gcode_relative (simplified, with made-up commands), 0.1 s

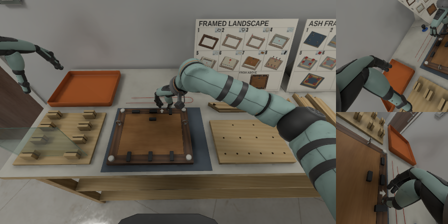R 531 17 907, 0 -1 -100, 53 85 -1, 20, tips 12 23 105, 18 56 105, 3 56 105. L 460 317 1102, 0 0 -100, -95 30 0, 81, tips 13 10 103, 18 -89 104, 3 -89 105. Base. Head 0 41. Camera 162 2 1328, 63 0 -78, 0 -100 0

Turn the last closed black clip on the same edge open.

T1 G91 G1 X0.3 Y-6.1 Z-1.5 A0.1 B0.1 C7.8 S19.9
